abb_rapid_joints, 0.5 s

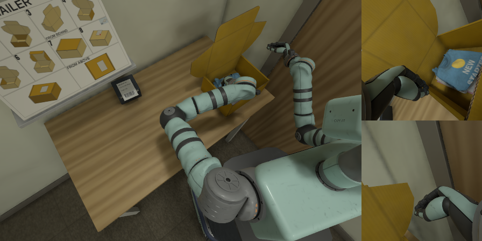R joints 26 11 12 107 27 -63 89, 618 -279 236, 73 56 -39, 62 -78 5, 0, tips 13 37 104, 18 44 105, 4 41 105. L joints 69 26 -64 106 67 -117 119, 482 -11 162, 6 3 -100, -100 4 -6, 0, tips 13 -36 104, 18 -44 106, 4 -40 104. Torso joints 267. Base. Camera 66 353 897, 40 -14 -91, -28 -96 3
T_ROB_R: MoveAbsJ [26.2,10.9,12.4,106.8,27.2,-63.5,89.4], vmax, fine, tool0;
T_ROB_R: g_MoveTo 0.0;
T_ROB_R: Set_thumb [12.8,36.5,103.8];
T_ROB_R: Set_index [17.9,44.5,105.4];
T_ROB_R: Set_middle [3.6,40.6,104.5];
T_ROB_L: MoveAbsJ [69.1,26.2,-64.3,106.4,67.4,-117.0,119.4], vmax, fine, tool0;
T_ROB_L: g_MoveTo 0.0;
T_ROB_L: Set_thumb [13.0,-36.4,103.8];
T_ROB_L: Set_index [18.0,-44.3,105.5];
T_ROB_L: Set_middle [3.6,-40.2,104.4];
Set_torso [267.2];
Set_base [0.0,0.0,0.0];

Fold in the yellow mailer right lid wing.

T_ROB_R: MoveAbsJ [26.7,9.8,11.8,105.9,21.5,-62.2,96.5], vmax, fine, tool0;
T_ROB_R: g_MoveTo 0.1;
T_ROB_R: Set_thumb [13.8,39.0,103.0];
T_ROB_R: Set_index [17.8,44.3,105.5];
T_ROB_R: Set_middle [3.7,40.4,104.4];
T_ROB_L: MoveAbsJ [68.6,26.5,-64.6,107.0,67.0,-117.0,119.7], vmax, fine, tool0;
T_ROB_L: g_MoveTo 0.1;
T_ROB_L: Set_thumb [12.9,-38.2,102.8];
T_ROB_L: Set_index [17.9,-41.5,104.1];
T_ROB_L: Set_middle [3.7,-40.2,104.2];
Set_base [0.1,0.0,0.0];
